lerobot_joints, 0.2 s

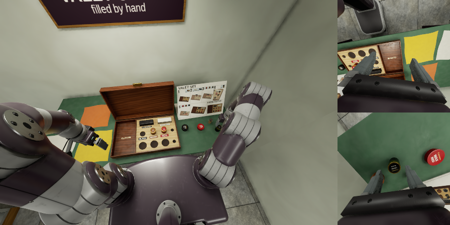R joints 43 52 18 86 1 24 -28, 377 -480 889, 1 0 -100, 26 97 0, 62. L joints 35 -10 19 132 0 39 -55, 250 320 1125, 1 1 -100, 34 94 1, 94. Torso joints 805. Base. Head -8 55. Camera 13 -11 1670, 57 -8 -82, -14 -99 0
{"right_j1.pos": 42.8, "right_j2.pos": 52.1, "right_j3.pos": 18.2, "right_j4.pos": 85.8, "right_j5.pos": 0.8, "right_j6.pos": 23.5, "right_j7.pos": -28.4, "right_grip.pos": 66, "left_j1.pos": 34.8, "left_j2.pos": -10.4, "left_j3.pos": 19.2, "left_j4.pos": 131.7, "left_j5.pos": -0.1, "left_j6.pos": 38.9, "left_j7.pos": -54.8, "left_grip.pos": 100, "t1.pos": 804.7, "forward.pos": 0.0, "left.pos": 0.0, "turn_left.pos": 0.0, "pan.pos": -8.0, "tilt.pos": 55.0}

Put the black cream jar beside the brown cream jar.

{"right_j1.pos": 42.7, "right_j2.pos": 52.7, "right_j3.pos": 18.3, "right_j4.pos": 85.4, "right_j5.pos": 0.8, "right_j6.pos": 23.2, "right_j7.pos": -28.4, "right_grip.pos": 66, "left_j1.pos": 34.8, "left_j2.pos": -10.4, "left_j3.pos": 19.2, "left_j4.pos": 131.7, "left_j5.pos": -0.1, "left_j6.pos": 39.0, "left_j7.pos": -54.7, "left_grip.pos": 100, "t1.pos": 804.6, "forward.pos": 0.0, "left.pos": 0.0, "turn_left.pos": 0.0, "pan.pos": -8.0, "tilt.pos": 55.0}
